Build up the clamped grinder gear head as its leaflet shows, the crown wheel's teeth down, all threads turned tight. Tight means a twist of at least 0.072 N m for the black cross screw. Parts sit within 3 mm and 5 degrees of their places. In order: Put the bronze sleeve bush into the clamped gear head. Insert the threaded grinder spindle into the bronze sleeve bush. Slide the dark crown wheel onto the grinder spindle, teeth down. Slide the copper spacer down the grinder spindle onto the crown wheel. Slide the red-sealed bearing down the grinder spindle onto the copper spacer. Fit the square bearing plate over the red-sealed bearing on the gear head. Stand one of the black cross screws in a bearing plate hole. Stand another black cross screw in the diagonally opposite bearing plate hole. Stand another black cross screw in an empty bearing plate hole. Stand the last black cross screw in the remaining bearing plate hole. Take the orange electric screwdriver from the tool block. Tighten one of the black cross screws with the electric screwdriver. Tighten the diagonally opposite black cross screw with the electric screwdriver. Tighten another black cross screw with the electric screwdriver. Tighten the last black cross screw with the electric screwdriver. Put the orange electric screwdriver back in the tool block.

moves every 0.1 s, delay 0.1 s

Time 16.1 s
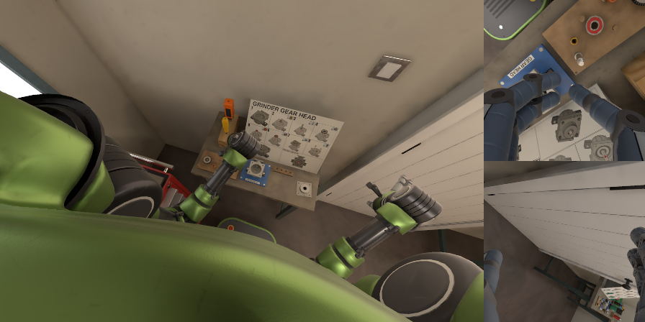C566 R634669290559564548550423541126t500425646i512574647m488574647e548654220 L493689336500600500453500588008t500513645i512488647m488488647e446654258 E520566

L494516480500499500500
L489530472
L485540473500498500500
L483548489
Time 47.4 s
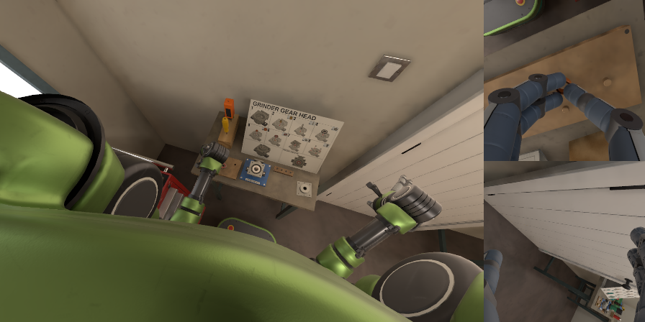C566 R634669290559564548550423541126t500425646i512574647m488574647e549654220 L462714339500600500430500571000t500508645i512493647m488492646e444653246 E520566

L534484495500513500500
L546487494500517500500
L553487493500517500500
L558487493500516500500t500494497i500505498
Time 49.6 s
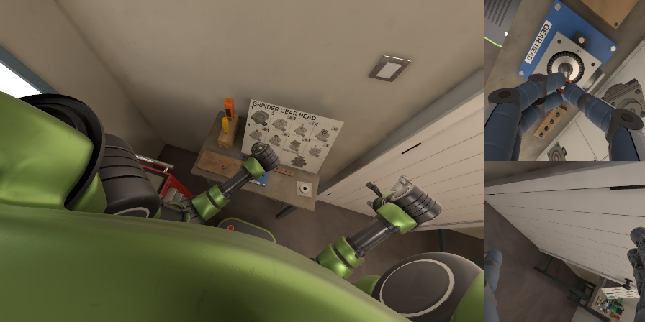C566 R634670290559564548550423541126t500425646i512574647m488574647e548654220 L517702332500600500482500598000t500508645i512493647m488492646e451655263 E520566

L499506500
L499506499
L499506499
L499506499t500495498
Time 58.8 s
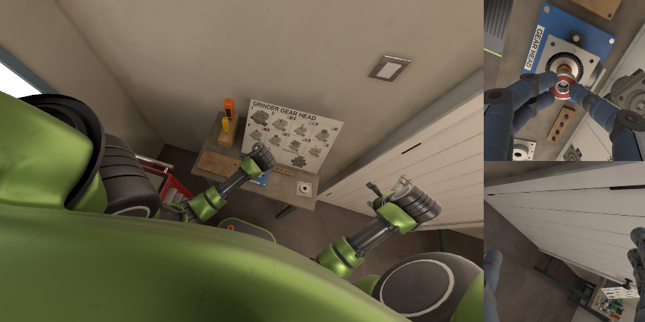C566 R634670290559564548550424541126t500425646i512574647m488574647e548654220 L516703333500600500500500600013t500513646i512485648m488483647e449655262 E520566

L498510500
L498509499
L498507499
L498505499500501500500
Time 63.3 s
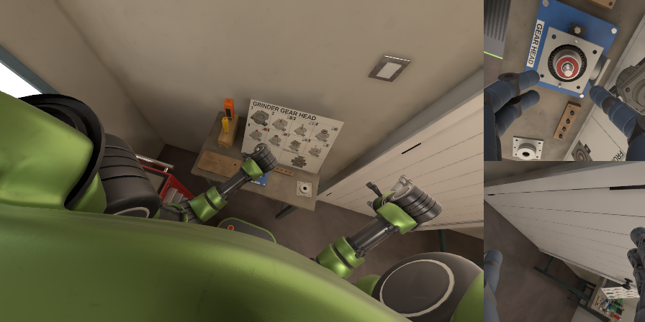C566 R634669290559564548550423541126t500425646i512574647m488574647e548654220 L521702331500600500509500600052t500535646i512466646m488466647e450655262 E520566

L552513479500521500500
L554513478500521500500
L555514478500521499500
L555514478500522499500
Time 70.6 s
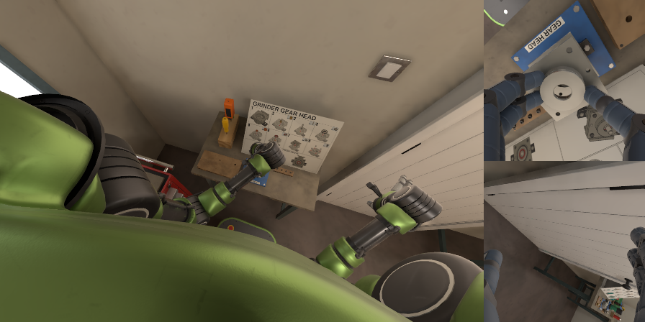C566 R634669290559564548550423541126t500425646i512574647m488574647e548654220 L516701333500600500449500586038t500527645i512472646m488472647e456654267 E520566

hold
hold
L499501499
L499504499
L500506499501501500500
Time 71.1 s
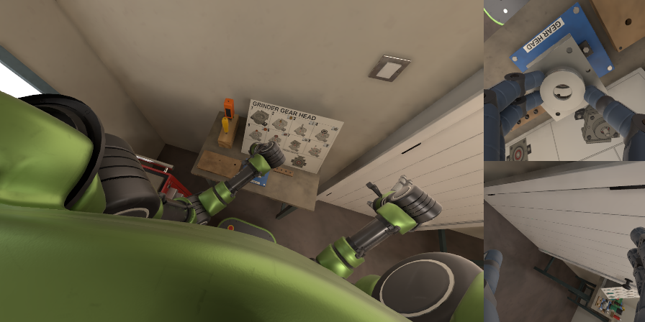C566 R634670290559564548550423541126t500425646i512574647m488574647e548654220 L516702333500600500448500585038t500527645i512472646m488472647e456654267 E520566

L500507499
L500507500
L499507500
L499507499
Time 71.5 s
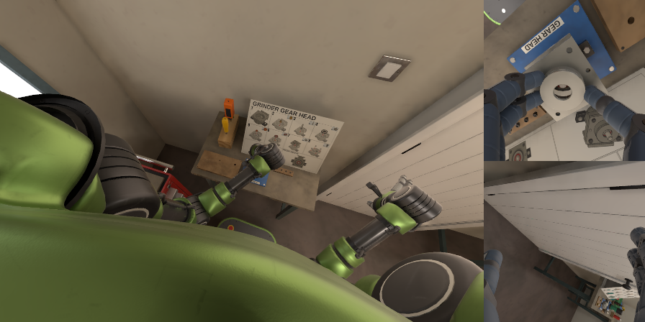C566 R634670290559564548550424541126t500425646i512574647m488574647e548654220 L516704333500600501449499586038t500527645i512472646m488472647e455654267 E520566

L499506499
L499504499
hold
hold
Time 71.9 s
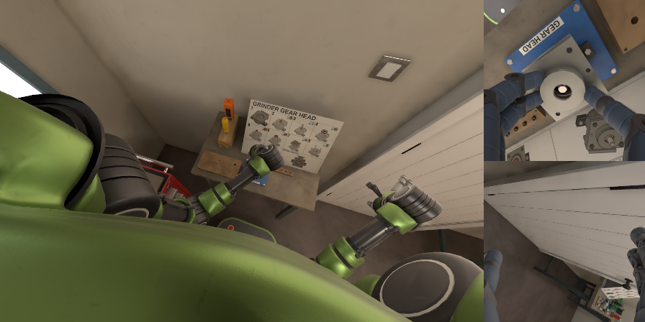C566 R634670290559564548550423541126t500425646i512574647m488574647e548654220 L516707333500600501449499586038t500527645i512472646m488472647e455654266 E520566

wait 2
L499501499499500500500
L499502499
L499503500
L499503500499500499500
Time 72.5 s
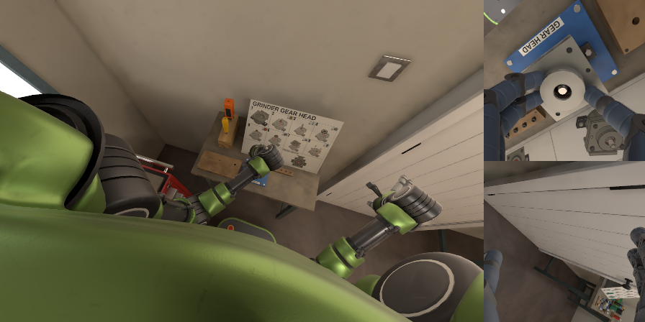C566 R634670290559564548550423541126t500425646i512574647m488574647e548654220 L516707333500600500449500586038t500527645i512472646m488472647e455654267 E520566

L499503499
L499503499t500486497m500513496
L499503499500500500500
L500502500
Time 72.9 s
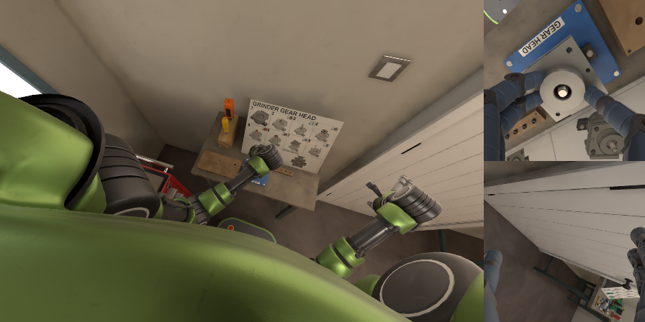C566 R634670290559564548550423541126t500425646i512574647m488574647e548654220 L516708333500600499449501586038t500527645i512472646m488472647e455654267 E520566

L500502500
L499504499
L499505499
L499505499
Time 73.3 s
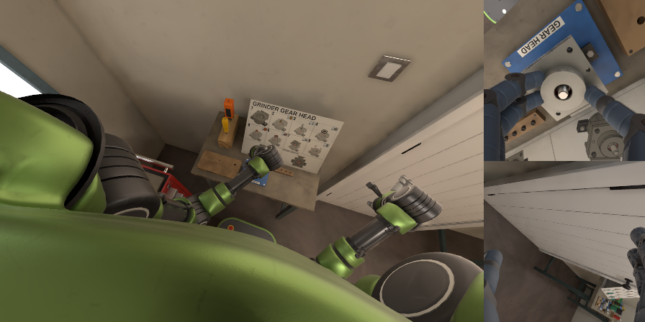C566 R634670290559564548550423541126t500425646i512574647m488574647e548654220 L516710333500600499449501586038t500528645i512473646m488473646e455654267 E520566

L499504499
L499503500
hold
hold
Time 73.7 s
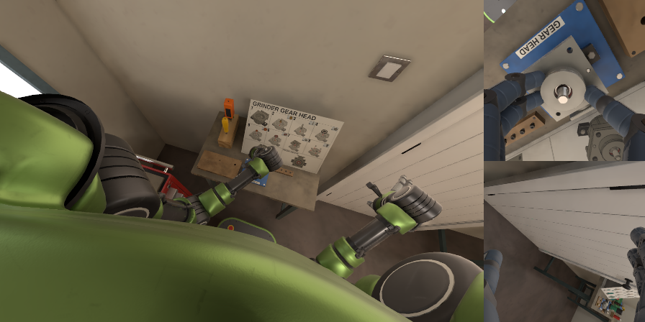C566 R634670290559564548550423541126t500425646i512574647m488574647e548654220 L516711333500600499449501586038t500528645i512473646m488473646e455654267 E520566

hold
L499501499t500486496i500512497m500512497
Lt500495501i500503501m500503501
Lt500512504i500487504m500486504
Lt500532504i500467503m500467503
Lt500542501i500464501m500463501
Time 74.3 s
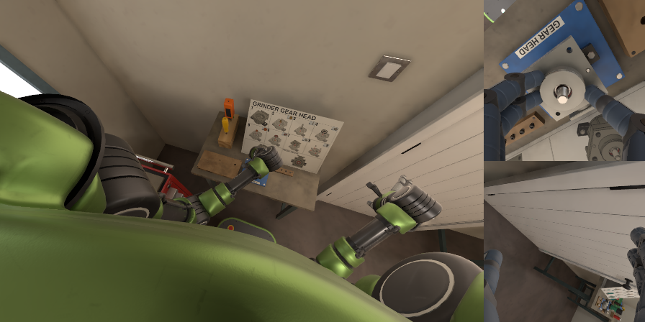C566 R634670290559564548550423541126t500425646i512574647m488574647e548654220 L516711333500600499449501586042t500529647i512470648m488470648e456654267 E520566

Lt500535498m500473499
Lt500520495i500482496m500482496
Lt500510496i500488496m500489496
Lt500505498
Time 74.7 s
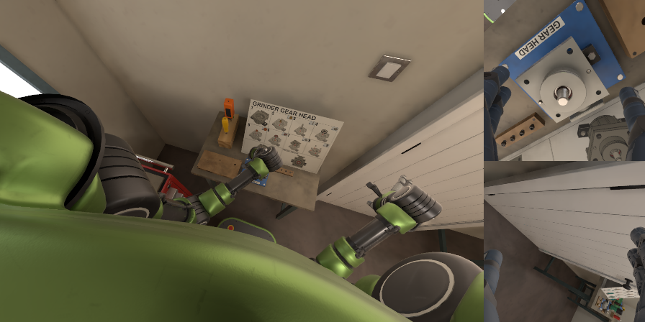C566 R634670290559564548550424541126t500425646i512574647m488574647e548654220 L516712333500600499449501586119t500570648i512434649m488434649e455654267 E520566

L499497499t500497499i500502499m500502499
L499493499t500488500i500512500m500512500
L499487500i500512500m500512500
L499481500t500489500i500511500m500511500
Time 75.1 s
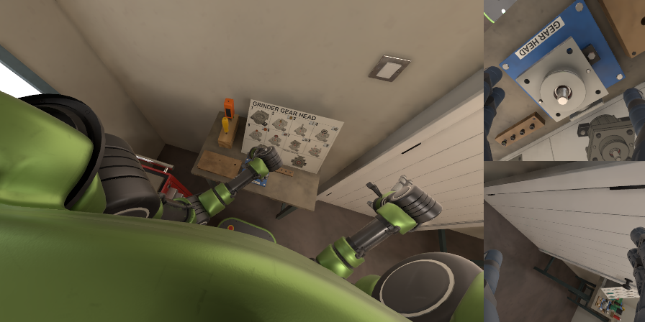C566 R634669290559564548550423541126t500425646i512574647m488574647e548654220 L516711333500600499449501586114t500566646i512436647m488436647e455654267 E520566

L499477500500499500500t500489500i500511500m500511500
L499480499502493498500t500489500i500511500m500511500
L499484499504486496500t500489500i500511500m500511500
L499489498506478494500t500489498i500511496m500511496
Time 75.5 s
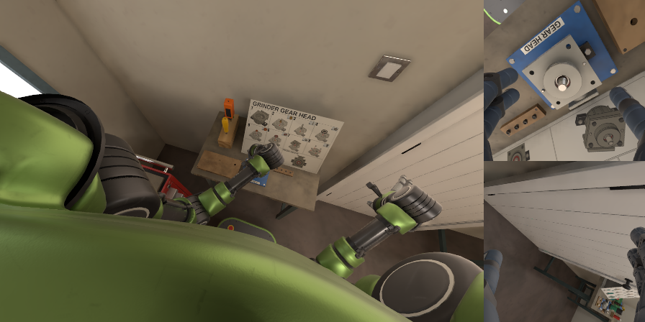C566 R634670290559564548550423541126t500425646i512574647m488574647e548654220 L516705333501600499447501585090t500555646i512447647m488447647e455654267 E520566

L499490498507473491500t500489494i500511492m500511492
L498492498507471489500t500488488i500513486m500513486
L498493498507470487500t500488485i500512487m500512487
L498493499507470486500t500489489i500511491m500511491
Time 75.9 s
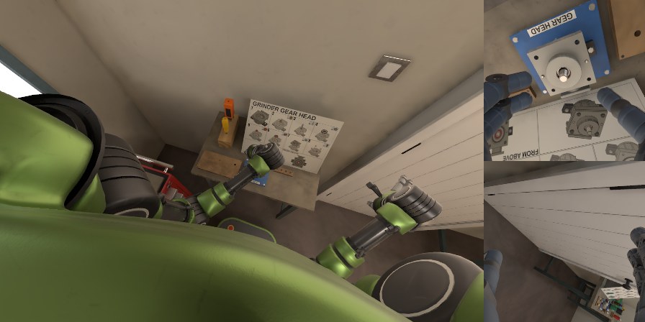C566 R634670290559564548550423541126t500425646i512574647m488574647e548654220 L516701333509599508426501567061t500540640i512463639m488463639e454654266 E520566

L498494499506470486500t500489495i500510497m500510497
L498494498505471485500t500490498i500511499m500511499
L499495498504471484500t500487500i500512500m500512500
L499496498503471483500t500495500i500502500m500502500
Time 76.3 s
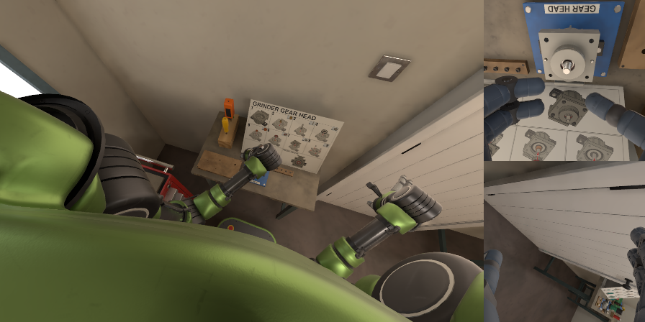C566 R634670290559564548550423541126t500425646i512574647m488574647e548654220 L515699333520596521408511538034t500527630i512476631m488476631e452655264 E520566

L498496499502471483500t500496498i500502499m500502499
L498497499500471482500t500496500i500504500m500504500
L498497499499472482500t500497499i500503499m500503499
L499498498497472481500t500494497i500505498m500505498
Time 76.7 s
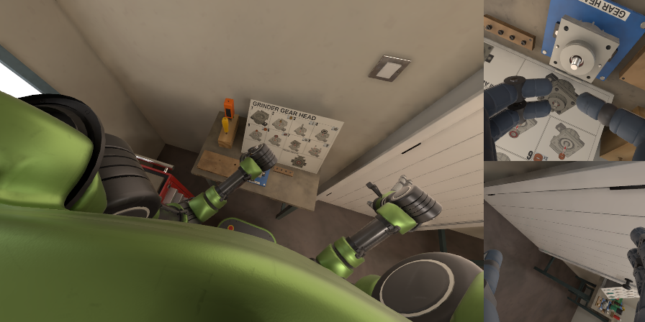C566 R634670290559564548550423541126t500425646i512574647m488574647e548654220 L516698333530590532405529506020t500519629i512482630m488482630e448655261 E520566

L499498499496472482500t500498500i500503500m500503500
L499498499494472482500t500498500i500502500m500502500
L499499499492472482500t500500502i500501501m500501501
L500500499491472483500t500498500i500502500m500502500
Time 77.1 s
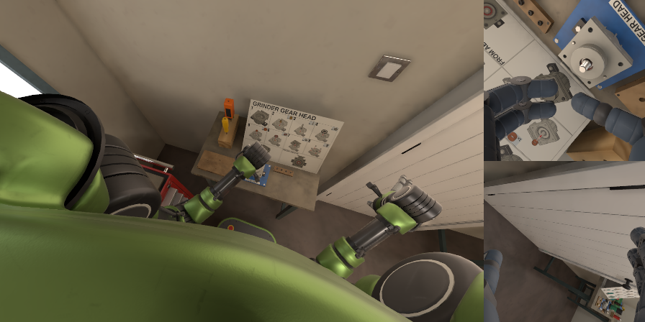C566 R634670290559564548550423541126t500425646i512574647m488574647e548654220 L516697333537584539416548474012t500515628i512486630m488486630e446654259 E520566

L501501499490473483500t500501501i500500501m500500501
L502502500488473485500t500501501
L503503500486473486500t500501501
L505504501484473488500
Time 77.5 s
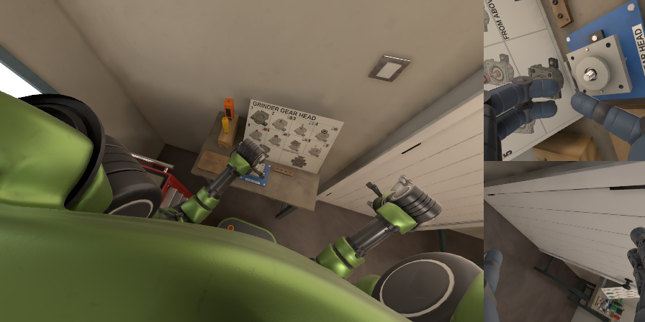C566 R634670290559564548550423541126t500425646i512574647m488574647e548654220 L516697333539582542444558441012t500515629i512486631m488486631e446654258 E520566

L508505501483473490500
L510507502481474492500
L513510502480474495500
L516512503479474497500
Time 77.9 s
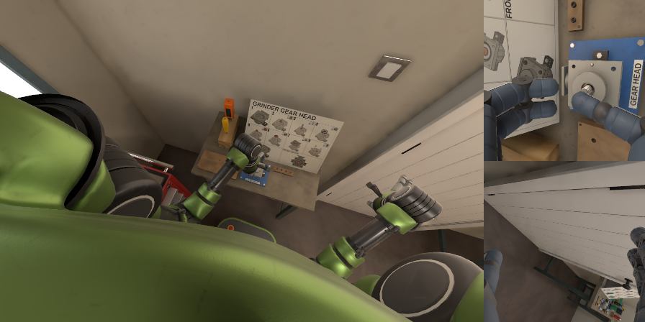C566 R634670290559564548550423541126t500425646i512574647m488574647e548654220 L519699334537585538469550419012t500515630i512486631m488486631e449655261 E520566

L520514504479474500500
L524517505479474502500
L528520506479474504500
L532523506479474506500
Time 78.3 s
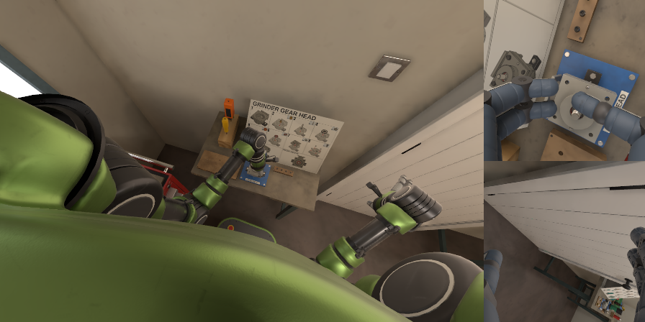C566 R634669290559564548550423541126t500425646i512574647m488574647e548654220 L525704335528592527497529404012t500515630i512486631m488486631e456654270 E520566

L535525507480474508500
L536526507482474510500
L534526506484474510500
L527522504487475509500
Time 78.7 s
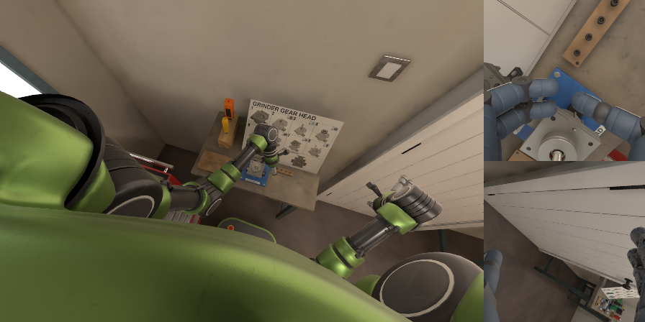C566 R634670290559564548550424541126t500425646i512574647m488574647e548654220 L536713337513599510525507404012t500515630i512486631m488486631e468651283 E520566

L518519502490478508500
L510514502494484505500
L504510500497491503500
L500508498
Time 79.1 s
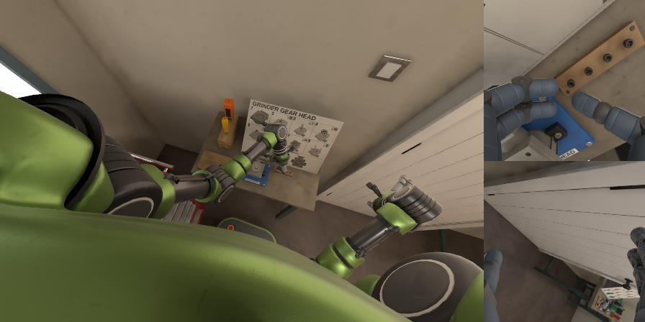C566 R634670290559564548550424541126t500425646i512574647m488574647e548654220 L543720338502600499550498413012t500515630i512486631m488486631e476646291 E520566

L498507496501500500500
L497507495
L497506495501502500500
hold
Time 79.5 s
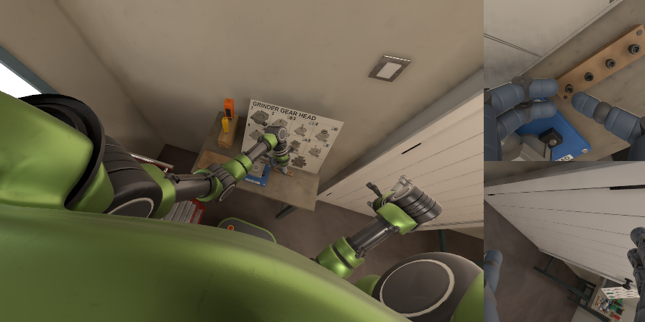C566 R634670290559564548550423541126t500425646i512574647m488574647e548654220 L543723337501600499552499414012t500515630i512486631m488486631e477646291 E520566

hold
hold
L499500499
L499502498501501501500
L498505497
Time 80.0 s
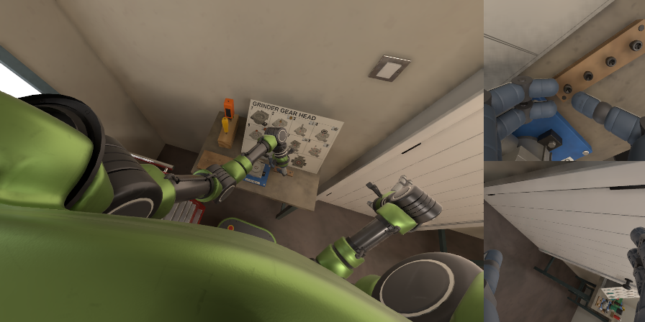C566 R634670290559564548550424541126t500425646i512574647m488574647e548654220 L543724337501600499551499414012t500515630i512486631m488486631e477646291 E520566

L498506497
L499506498
L499505499
hold
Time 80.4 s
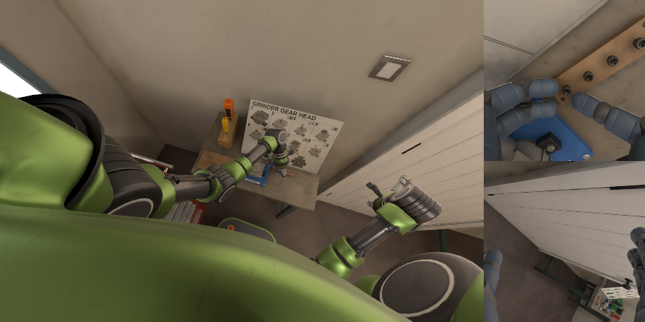C566 R634670290559564548550423541126t500425646i512574647m488574647e548654220 L543726336500600500550500413012t500515630i512486631m488486631e477646291 E520566

L499502500
hold
hold
hold
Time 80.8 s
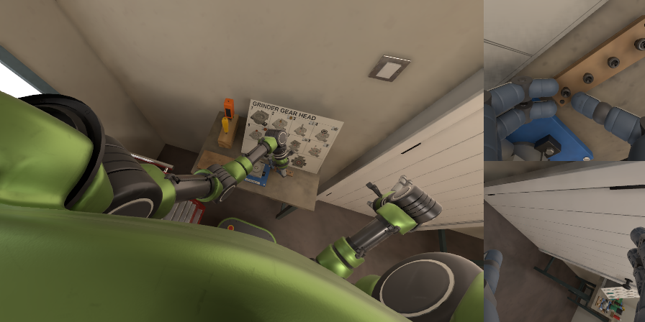C566 R634670290559564548550423541126t500425646i512574647m488574647e548654220 L543727336500600500550500413012t500515629i512486631m488486631e477646292 E520566

L499496501
L500492502500499499500
L500493501500500499500
L499498498
L498501497501501500500
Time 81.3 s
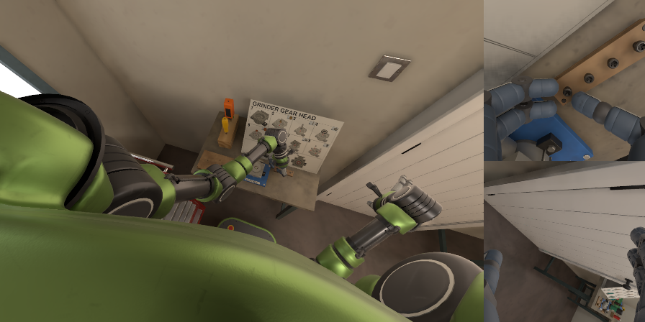C566 R634670290559564548550424541126t500425646i512574647m488574647e548654220 L543725336500600500550500414012t500515630i512486631m488486631e477646291 E520566

hold
hold
hold
L500497501500499500500
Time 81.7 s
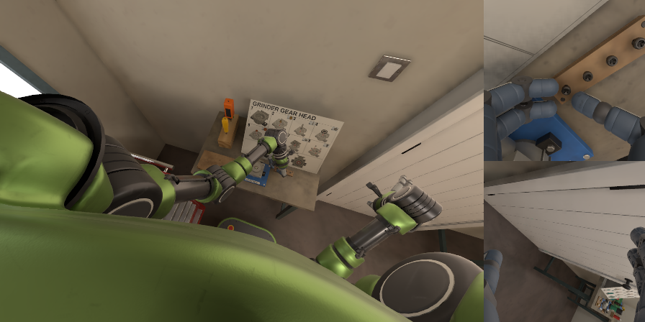C566 R634670290559564548550423541126t500425646i512574647m488574647e548654220 L543726336500600501550500413012t500515630i512486631m488486631e477646291 E520566

L500495502
L500497501
L498501498500500500500
L498503497500501500500
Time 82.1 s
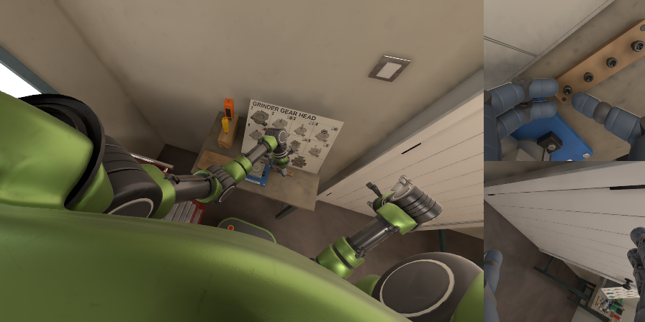C566 R634670290559564548550423541126t500425646i512574647m488574647e548654220 L543725336500600500550500414012t500515630i512486631m488486631e477646291 E520566

hold
hold
hold
L500497501500499500500
L500495502
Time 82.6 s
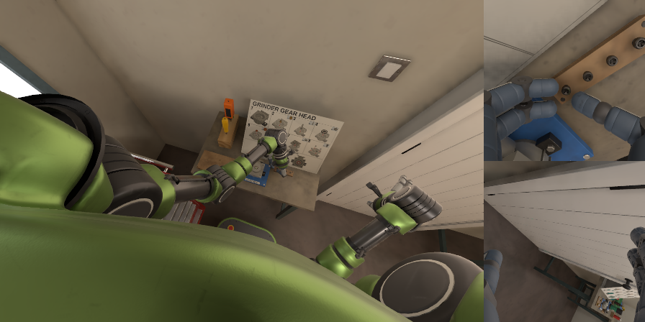C566 R634670290559564548550424541126t500425646i512574647m488574647e548654220 L543726336500600500550500413012t500515630i512486631m488486631e477646291 E520566

L500497501
L499500498500500500500
L498502497
L498501498500501500500
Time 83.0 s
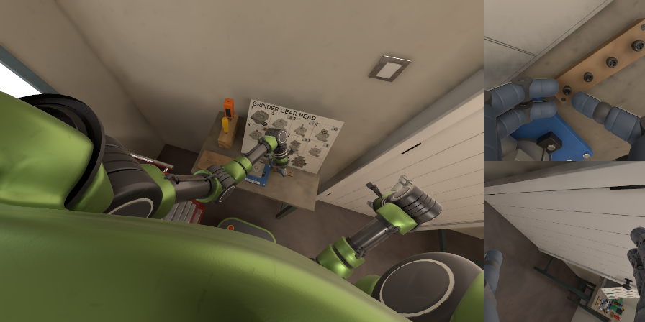C566 R634670290559564548550424541126t500425646i512574647m488574647e548654220 L543725336500600500550500414012t500515630i512486631m488486631e477646291 E520566

hold
hold
hold
Lt500495500i500505500m500505500
hold
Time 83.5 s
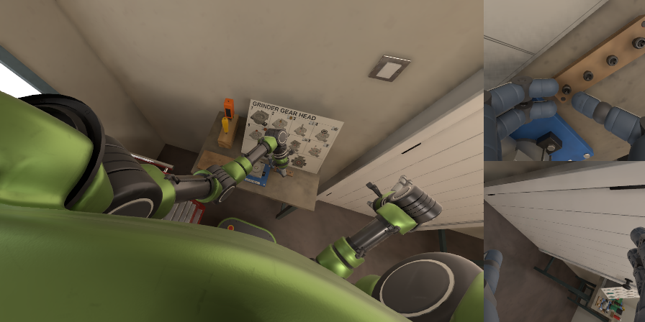C566 R634670290559564548550424541126t500425646i512574647m488574647e548654220 L543725336500600500550500413012t500515630i512486631m488486631e477646291 E520566

Lt500495500i500505500m500505500
Lt500495500i500505500m500505500
Lt500495500i500505500m500505500
Lt500498499i500501499m500501499
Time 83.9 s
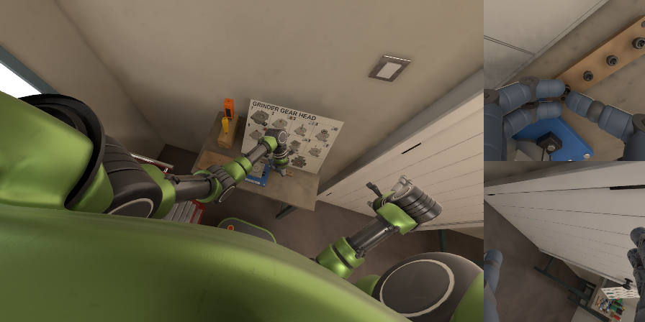C566 R634670290559564548550423541126t500425646i512574647m488574647e548654220 L543725336500600500550500413000t500508630i512492632m488493631e477646291 E520566

L499500499
Li500501498
Lt500498499i500503499m500501500
hold
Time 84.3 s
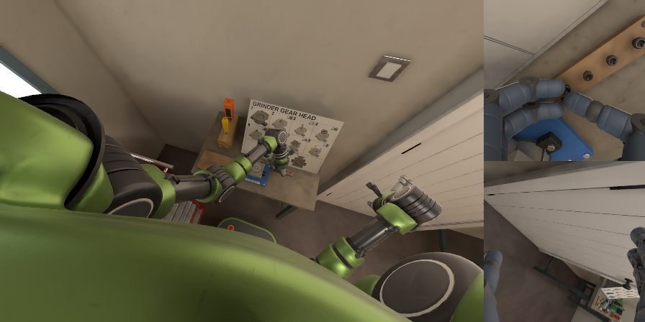C566 R634670290559564548550424541126t500425646i512574647m488574647e548654220 L543725336500600500550500413000t500508629i512492631m488493630e477646291 E520566

hold
hold
L499499499
L499498499
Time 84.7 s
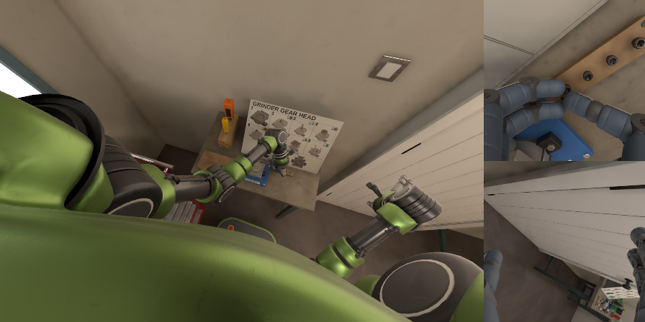C566 R634670290559564548550423541126t500425646i512574647m488574647e548654220 L543725336500600500550500413000t500508630i512492631m488494630e477646291 E520566

L499497499
L499496499
hold
L499497499
